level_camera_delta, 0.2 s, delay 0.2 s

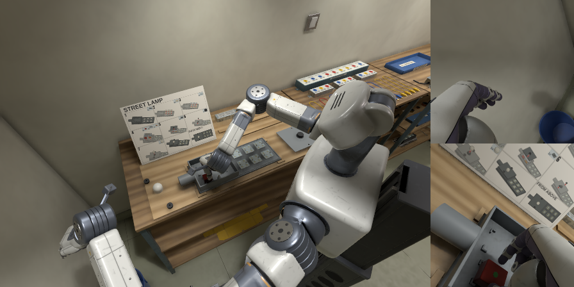R -65 789 560, -1 100 -3, -41 2 91, 17, tips 15 24 125, 15 69 126, 7 43 74, -10 40 66, -21 39 59. L -393 652 219, 0 100 0, 100 0 -5, 96, tips 15 12 123, 21 -106 124, 4 -106 125, -13 -107 122, -28 -104 102. Base. Camera 854, -3 72 69, 100 4 0

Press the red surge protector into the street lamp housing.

R500500500500500500487t501510498i501488498m500500498r500500498l500500499 L500500500 B500500500
